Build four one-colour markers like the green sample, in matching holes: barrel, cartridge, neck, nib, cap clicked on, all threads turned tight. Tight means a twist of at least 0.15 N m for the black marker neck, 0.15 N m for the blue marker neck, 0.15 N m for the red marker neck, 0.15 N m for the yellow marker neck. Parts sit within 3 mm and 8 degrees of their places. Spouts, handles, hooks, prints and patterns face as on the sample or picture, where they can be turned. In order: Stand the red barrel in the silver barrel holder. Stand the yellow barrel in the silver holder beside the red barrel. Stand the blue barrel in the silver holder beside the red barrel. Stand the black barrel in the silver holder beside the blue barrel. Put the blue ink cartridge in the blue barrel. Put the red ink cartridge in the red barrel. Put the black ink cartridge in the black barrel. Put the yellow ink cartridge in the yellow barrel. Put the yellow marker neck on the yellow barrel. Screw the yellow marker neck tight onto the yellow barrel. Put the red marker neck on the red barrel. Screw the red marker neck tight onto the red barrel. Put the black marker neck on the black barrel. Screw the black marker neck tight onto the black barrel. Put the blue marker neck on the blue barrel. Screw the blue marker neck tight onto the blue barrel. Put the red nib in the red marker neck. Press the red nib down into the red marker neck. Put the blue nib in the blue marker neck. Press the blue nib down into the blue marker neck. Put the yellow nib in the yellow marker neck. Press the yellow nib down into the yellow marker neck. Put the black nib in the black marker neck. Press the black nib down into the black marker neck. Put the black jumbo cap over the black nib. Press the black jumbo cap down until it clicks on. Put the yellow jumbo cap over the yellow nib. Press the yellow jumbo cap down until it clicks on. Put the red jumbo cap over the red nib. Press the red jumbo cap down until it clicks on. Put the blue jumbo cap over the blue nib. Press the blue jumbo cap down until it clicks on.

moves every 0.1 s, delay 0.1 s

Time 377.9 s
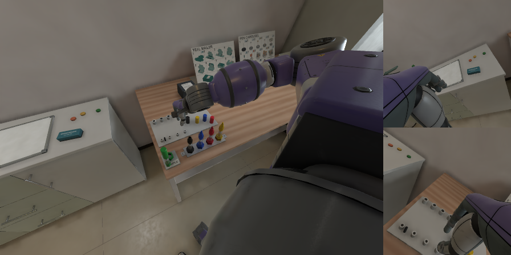C550 R486605348494600501454496589009t515529625i515564626m506543574r490540566e573535332 L383533256500600500570500429096t515512623i521394624m504394625r487393622e391532180 E455550

R459517499500507498500e446511514
R471527499500506498500e457515507
R486536500500506498500e470518502
R496542500499507498500e478520499
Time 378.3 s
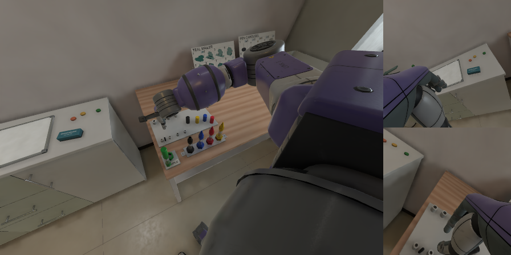C550 R469610348497600501462499593009t515529625i515564626m506543574r490540566e549540339 L383533256500600500570500429096t515512623i521394624m504394625r487393622e391532180 E455550

R500537499499506499500e485518498
R500525500500504500500
R500513500
hold
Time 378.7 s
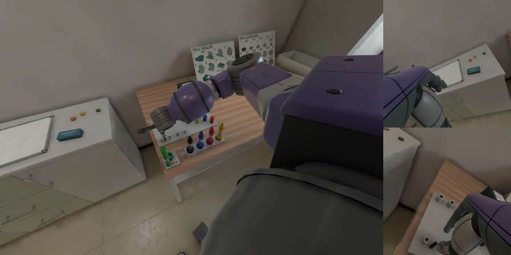C550 R466627348500600499472500596009t515529625i515564626m506543574r490540566e541547339 L383533256500600500570500429096t515512623i521394624m504394625r487393622e391532180 E455550

hold
hold
R500507499
R500513499500500499500
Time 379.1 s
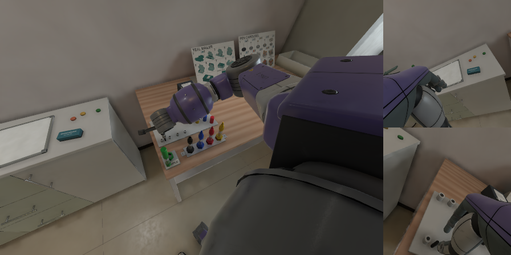C550 R466628348500600500472500596009t515529625i515564626m506543574r490540566e541548339 L383533256500600500570500429096t515512623i521394624m504394625r487393622e391532180 E455550

R501515499
R500514500
R500512500
R500509499
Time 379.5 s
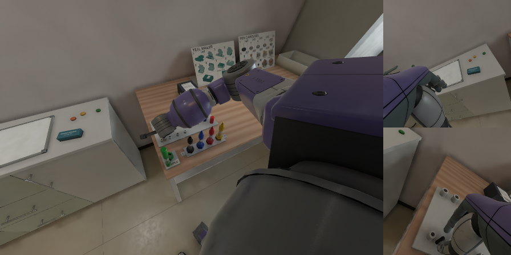C550 R466634348501600500472500596009t515529625i515564626m506543574r490540566e539551338 L383533256500600500570500429096t515512623i521394624m504394625r487393622e391532180 E455550

R500504500
R500501500
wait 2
Rt501507500i501493500
hold
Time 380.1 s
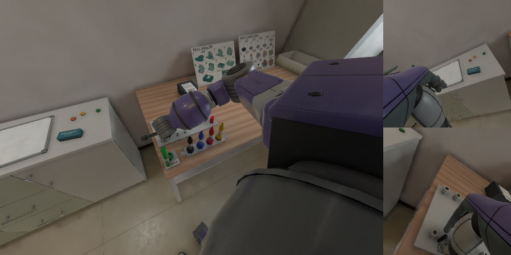C550 R466636348500600500472500596009t515529625i515564626m506543574r490540566e539552337 L383533256500600500570500429096t515512623i521394624m504394625r487393622e391532180 E455550

Rt500506500i501493500
Rt500506500i501493500
Rt500505499i501493499
Rt500503499i500496499
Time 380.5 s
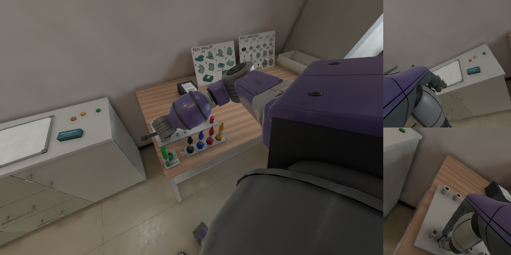C550 R466636348500600500472500596000t515536625i516556627m506543574r490540566e539552337 L383533256500600500570500429096t515512623i521394624m504394625r487393622e391532180 E455550

Rt500507497i501492497m500500499r500500499
Rt501512495i502488495m500500497r500500497
R501496500500498500500t502514495i503486494
R502487499501494500500m500500497r500500497
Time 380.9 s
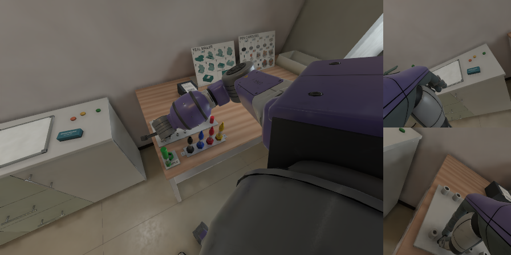C550 R466636347501600500472500596000t515537624i516554626m506543572r490540564e539552337 L383533256500600500570500429096t515512623i521394624m504394625r487393622e391532180 E455550

R508477497501490501500m500500497r500500497e519483503
R518469493501485501500i501487495m500500497r500500497e533476502
R527465489501482501500m500500497r500500497
R533466485500482500500
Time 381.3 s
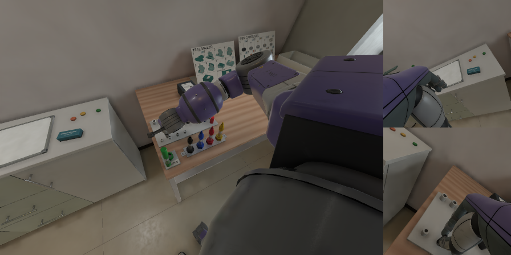C550 R472625345499600502455498589000t515537624i517554626m506543568r490540561e548545338 L383533256500600500570500429096t515512623i521394624m504394625r487393622e391532180 E455550

R537466484501482500500m500500497r500501497
R539468483501482501500
R538471483500482501500
R537476484500481501500m500501498r500501498
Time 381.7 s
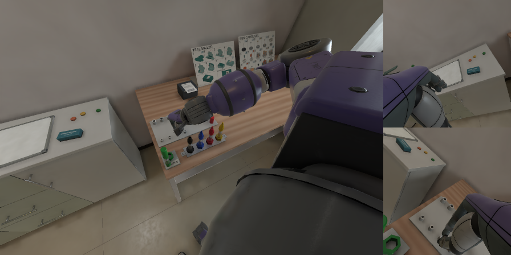C550 R486612339498600503435496576000t515537624i516554626m506544566r490541558e573537332 L383534256500600500570500429096t515512623i521394624m504394625r487393622e391532180 E455550

R530485488500484501500
R520497492500488501500
R511504496500492500500m500501498r499501499
R505504499
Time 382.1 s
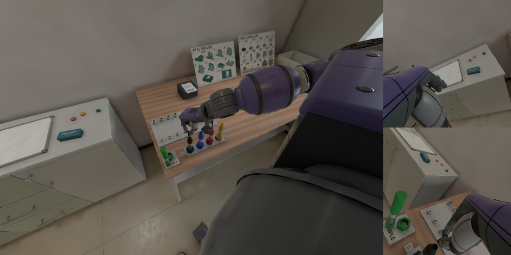C550 R499606333495600503418495557000t515537624i516554626m506545564r490542556e591532319 L383533256500600500570500429096t515512623i521394624m504394625r487393622e391532180 E455550

hold
R500500500500500500500
hold
R500501500
R499504501
R499505501499500500500
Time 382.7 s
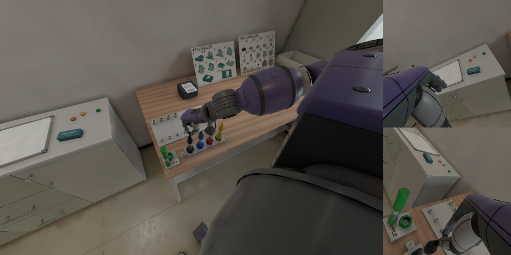C550 R500606333496600503417495555000t515537624i516554626m506545562r489543555e593532317 L383533256500600500570500429096t515512623i521394624m504394625r487393622e391532180 E455550

R500505500
R500505499
R500505500
R500504500
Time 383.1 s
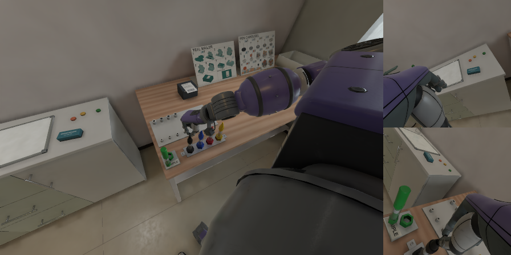C550 R499608333496600502417495555000t515537624i516554626m506545562r489543555e592532318 L383533256500600500570500429096t515512623i521394624m504394625r487393622e391532180 E455550

hold
hold
hold
Rt501507498i501493498
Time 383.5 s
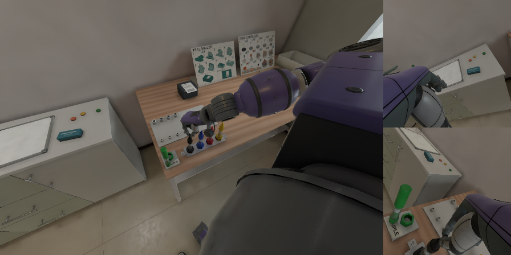C550 R499609333496600502417495555000t515537624i516554626m506545562r489543555e591532319 L383533256500600500570500429096t515512623i521394624m504394625r487393622e391532180 E455550

R500500501t500501500i500499500
R500499501t500499500i500501500
R500499500500498499500t500498500i500501500
R500499500500493498500t500498500i500502500
R499499500499487498500t500497500i499503500
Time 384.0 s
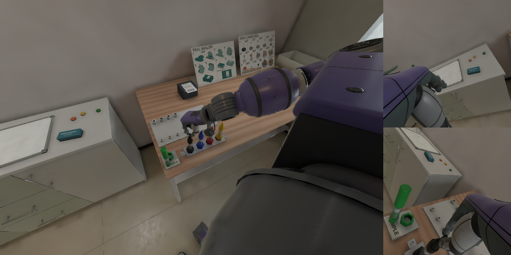C550 R500609333496600502416496554001t515535624i516556626m506545562r489543555e591532318 L383533256500600500570500429096t515512623i521394624m504394625r487393622e391532180 E455550

R499499500499486499500t500492500i499509499m500499504r500499504
R499499501499488499500t500487500i499514499m500500505r500499505
R500500500499490498500t500484500i499517500m500499504r500500506
R500500500500491498500t501489500m500499506r501499506
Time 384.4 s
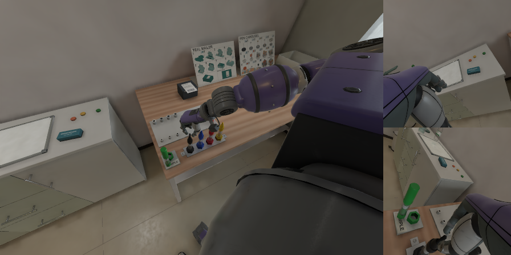C550 R499609333498600500407499538012t515528624i515564625m506545566r489542558e592532318 L383533256500600500570500429096t515512623i521394624m504394625r487393622e391532180 E455550

R500500500500494499500m500500504
Rm500500506r501498504
Rm500500504r500499502
hold
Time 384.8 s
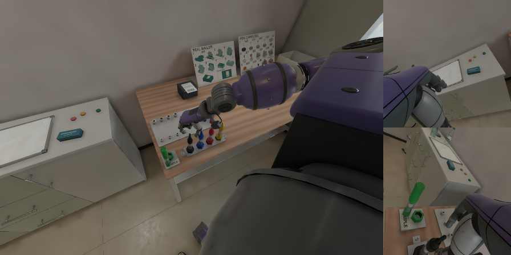C550 R499609333500600500404500529028t515517624i515576626m506544571r490541564e591532319 L383533256500600500570500429096t515512623i521394624m504394625r487393622e391532180 E455550

R500501499
R501502497498500503500
R502503495496500506500
R504505493495500508500
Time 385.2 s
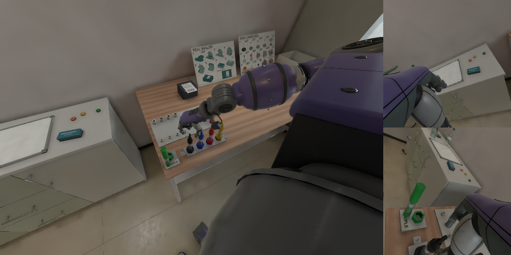C550 R499609332499600499404499529028t515517624i515576626m506544574r490540566e592532318 L383533256500600500570500429096t515512623i521394624m504394625r487393622e391532180 E455550

R504508493496500508500
R503509495497500505500
R502509498
hold
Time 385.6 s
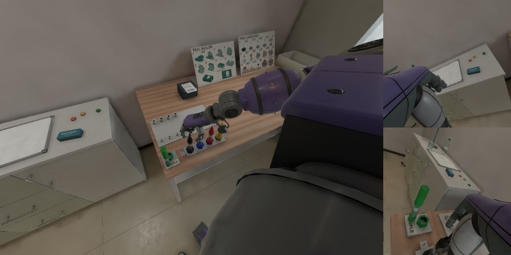C550 R500612330489599494405491529028t515517624i515576626m506544574r490540566e594531316 L383533256500600500570500429096t515512623i521394624m504394625r487393622e391532180 E455550

hold
hold
R499501500
R499502500
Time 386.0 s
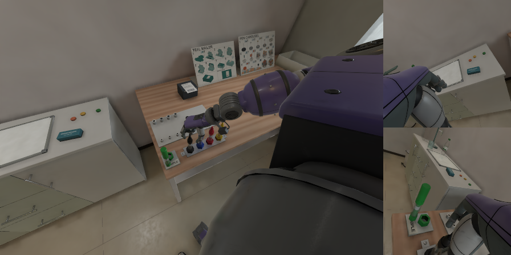C550 R501613329488599493405491530028t515517624i515576626m506544574r490540566e594531316 L383533256500600500570500429096t515512623i521394624m504394625r487393622e391532180 E455550

R500503500
R500503500
R501504500
R501505500500500500500
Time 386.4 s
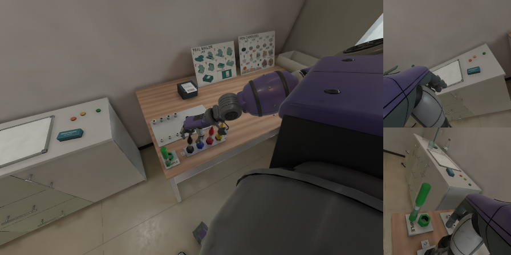C550 R500614330488599493405490530028t515517624i515576626m506544573r490540566e593532317 L383533256500600500570500429096t515512623i521394624m504394625r487393622e391532180 E455550

R501506500
R502507500m499500503
R502508500
R503508500
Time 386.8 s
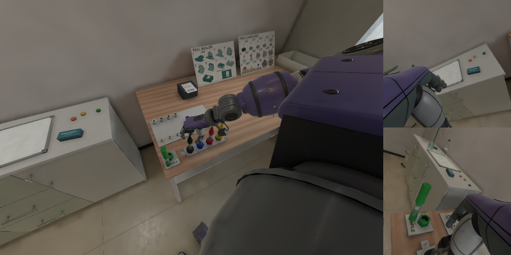C550 R500615330487599493405490529028t515517624i515576626m506544571r490540566e593532317 L383534256500600500570500429096t515512623i521394624m504394625r487393622e391532180 E455550

R503509500499500499500
R503510500m500500505
R503511500
R503511500
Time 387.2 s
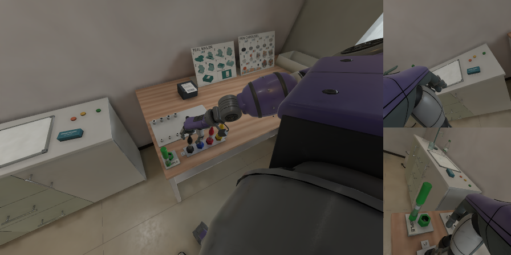C550 R500615330487599494405489529028t515517624i515576626m506544571r490540566e593532318 L383534256500600500570500429096t515512623i521394624m504394625r487393622e391532181 E455550

R503512500m500500506
R503513500m500500507
R503513500m500501507
R504513500m500501508
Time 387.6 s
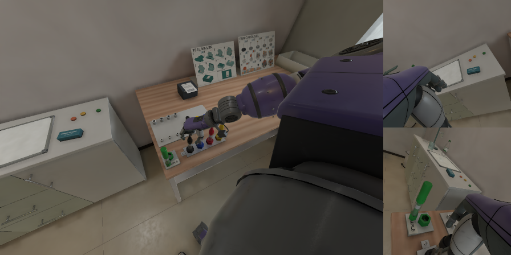C550 R500616330486599494405489529028t515517624i515576626m506543570r490540566e592532318 L383534256500600500570500429096t515512623i521394624m504394625r487393622e391532181 E455550

R504514500
R504515500m500501509
R504515500
R504514500m500501509
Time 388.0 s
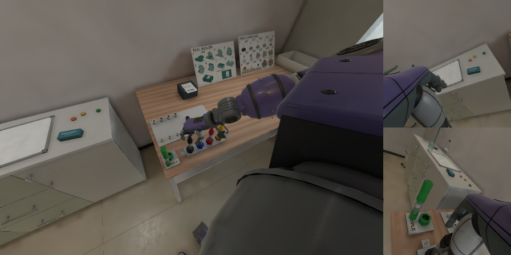C550 R500617330486599494405488529028t515517624i515576626m506544571r490540566e592533318 L383534256500600500570500429096t515512623i521394624m504394625r487393622e391532181 E455550

Rm500501509
R503512500m500501510
hold
Rm499501510
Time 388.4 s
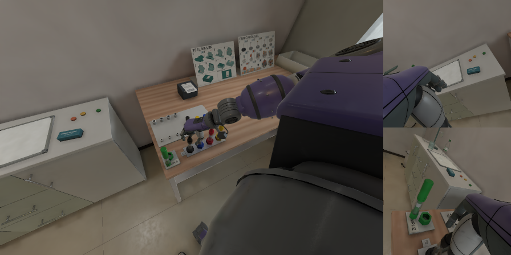C550 R500618330486599494405488529028t515517624i515576626m507543572r490540566e592533319 L383534256500600500570500429096t515512623i521394624m504394625r487393622e391532181 E455550

Rt499503500i500496500m499500506
R503508500t500503500m499501503
R503504500t500507499i501492499m500501500r500500499
R503498500t501512498i502488497m500500498r500500497
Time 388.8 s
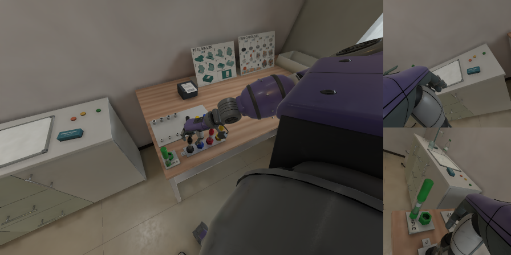C550 R500618330487599494405489529024t515519624i515573626m506543573r490540566e592533318 L383534256500600500570500429096t515512623i521394624m504394625r487393622e391532180 E455550

R502491499t501514498i502486497m500500497
R500484499500501499500t499498501i499504501m500500502r500500502
R500481500500502499500m500500502r500500503e508498493
R499479505501503499500t499492501e507500494
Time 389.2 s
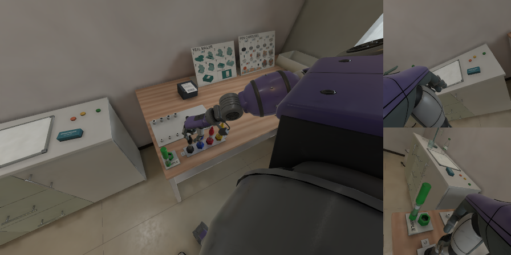C550 R501612329488599494405491530012t515528624i516566625m507543572r490540565e594531316 L383533256500600500570500429096t515512623i521394624m504394625r487393622e391532180 E455550

R498480512501504498500m500500501e504500496
R497491522501504497500
R496507531501504497500
R495515538501504498500
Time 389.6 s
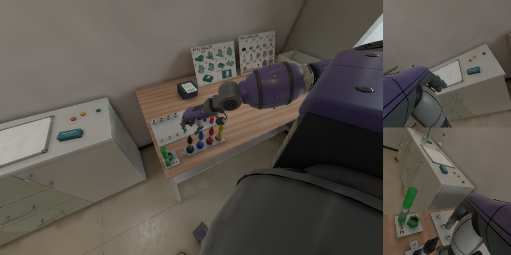C550 R500607337491600496407494535020t515522624i515572626m507543574r490540566e595531315 L383533256500600500570500429096t515512623i521394624m504394625r487393622e391532180 E455550

R495518544501505498500
R495520546501505498500
R495520546502504498500
R495519546502504497500
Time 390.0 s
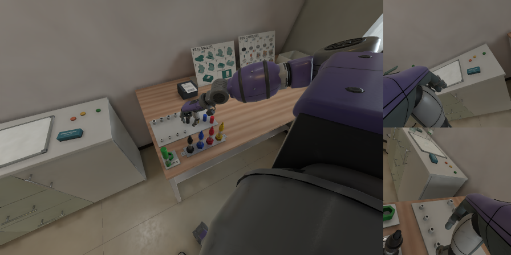C550 R498615355494600497409496542020t515522624i515572626m507543574r490540566e586533323 L383533256500600500570500429096t515512623i521394624m504394625r487393622e391532180 E455550

R495519545502505497500
R496519543502505497500e472506516
R496518539501504498500e472506514
R497516529501503498500
